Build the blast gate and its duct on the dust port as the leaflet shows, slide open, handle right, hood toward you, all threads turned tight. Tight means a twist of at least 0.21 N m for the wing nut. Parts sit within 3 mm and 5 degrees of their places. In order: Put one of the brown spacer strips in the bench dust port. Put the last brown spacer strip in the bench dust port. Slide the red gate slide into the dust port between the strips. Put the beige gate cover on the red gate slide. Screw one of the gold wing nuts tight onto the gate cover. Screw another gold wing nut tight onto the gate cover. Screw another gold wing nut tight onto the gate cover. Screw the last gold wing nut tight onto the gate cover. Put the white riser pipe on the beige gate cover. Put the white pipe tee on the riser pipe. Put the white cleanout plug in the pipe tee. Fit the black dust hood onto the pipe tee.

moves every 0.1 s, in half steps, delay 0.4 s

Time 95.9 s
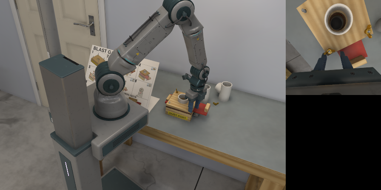C537 R566723512500600499578500562040e531586494

hold
hold
R501500503
R501500503500500500460
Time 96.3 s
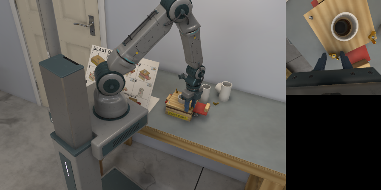C537 R562723513500600499578501562040e529585496

R501500503
hold
hold
R500498500500506500500
R500498500500536500500
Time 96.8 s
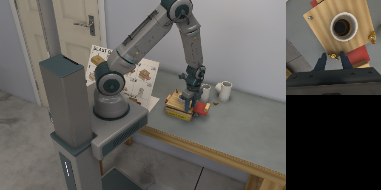C537 R562723513500600499578501563031e529585496

R500498500500570500500
R500500500500588500500
R500500500500592500500e486500537
R500500500500592500500
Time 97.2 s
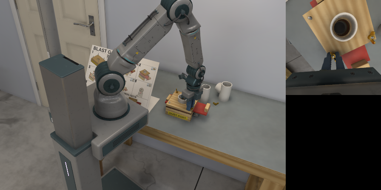C537 R562723513500600499579501562012e529585496

R500500500500586500500
R500500500500556500500
hold
R498500499499508502500
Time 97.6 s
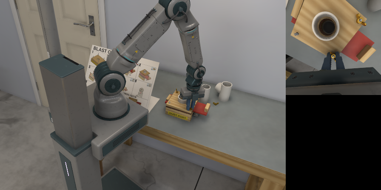C537 R562723513500600499599500511012e528585501

hold
hold
R500500500500504500522
hold
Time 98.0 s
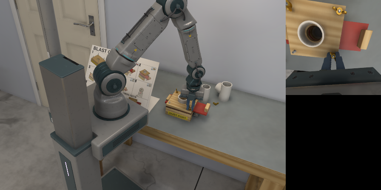C537 R562723513500600499596500472012e526585505

hold
hold
hold
hold
R499478502
